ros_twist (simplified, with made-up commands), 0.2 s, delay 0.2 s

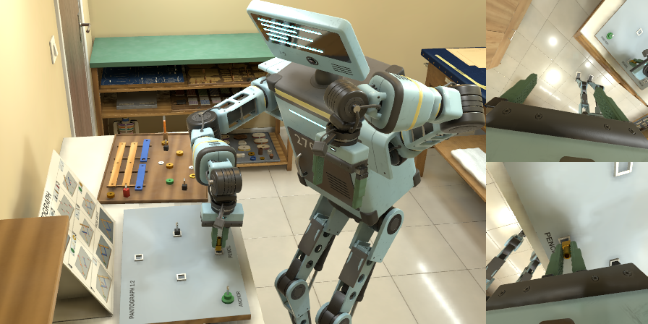R 506 45 56, 3 -12 -99, 88 -47 9, 15. L 452 418 389, 0 0 -100, 0 -100 0, 110. Base. Camera 1302 1205 1067, -53 -70 -47, -80 60 1

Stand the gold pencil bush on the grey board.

right_twist: {linear: {x: 0.003, y: 0.010, z: -0.008}, angular: {x: -0.02, y: -0.01, z: 0.00}}
right_gripper: {position: 0.008}
left_twist: {linear: {x: 0.000, y: 0.000, z: 0.000}, angular: {x: 0.00, y: 0.00, z: 0.00}}
left_gripper: {position: 0.110}
cmd_vel: {linear: {x: 0.000, y: 0.000}, angular: {z: 0.00}}
